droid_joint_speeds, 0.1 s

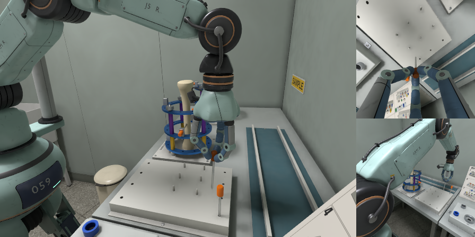R joints -2 47 61 0 70 -16, 629 24 124, -4 0 -100, 95 30 -4, 8, tips 0 -12 146, 10 6 145, -11 6 146. Torso joints 313. Base. Camera 675 -369 349, -29 90 -33, 96 29 -6

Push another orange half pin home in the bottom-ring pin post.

[-0.26, -0.20, 0.25, -0.51, 0.46, -0.35, 1.00, 0.000, 0.000, 0.000, 0.000, 0.000, 0.000, 0.000, 0.000, 0.000, 0.000, 0.000, 0.000, 0.00]
